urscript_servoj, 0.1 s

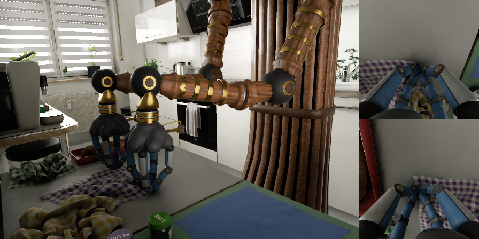R joints -38 31 49 78 -22 -98 -61, 724 -152 779, 0 0 -100, 63 78 1, 5, tips 0 -13 179, 13 0 179, -1 12 179, -13 0 179. L joints -13 24 -5 79 1 -99 -28, 711 70 780, 5 0 -100, -70 71 -4, 6, tips 0 13 179, 11 0 179, 0 -13 179, -13 0 179. Torso joints 434. Base. Camera 1007 630 1100, -58 -79 -22, -80 60 -5
servoj([-0.6690, 0.5451, 0.8492, 1.3534, -0.3917, -1.7069, -1.0592]) # right
rq_move(248) # right
set_thumb([0.000, -0.013, 0.179]) # right
set_index([0.013, 0.000, 0.179]) # right
set_middle([-0.001, 0.012, 0.179]) # right
set_ring([-0.013, 0.000, 0.179]) # right
servoj([-0.2198, 0.4128, -0.0926, 1.3821, 0.0149, -1.7320, -0.4800]) # left
rq_move(247) # left
set_thumb([0.000, 0.013, 0.179]) # left
set_index([0.011, 0.000, 0.179]) # left
set_middle([0.000, -0.013, 0.179]) # left
set_ring([-0.013, 0.000, 0.179]) # left
set_torso([0.434])
set_base([0.000, 0.000, 0.0000])

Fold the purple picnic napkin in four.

servoj([-0.6916, 0.5178, 0.8574, 1.3887, -0.3774, -1.7188, -1.0467]) # right
rq_move(251) # right
set_thumb([0.000, -0.011, 0.179]) # right
set_index([0.011, 0.000, 0.179]) # right
set_middle([0.000, 0.010, 0.179]) # right
set_ring([-0.010, 0.000, 0.178]) # right
servoj([-0.2187, 0.3915, -0.0941, 1.4099, 0.0119, -1.7408, -0.4794]) # left
rq_move(250) # left
set_thumb([0.000, 0.012, 0.179]) # left
set_index([0.011, -0.001, 0.179]) # left
set_middle([0.000, -0.011, 0.178]) # left
set_ring([-0.012, 0.000, 0.178]) # left
set_base([0.000, 0.000, -0.0001])
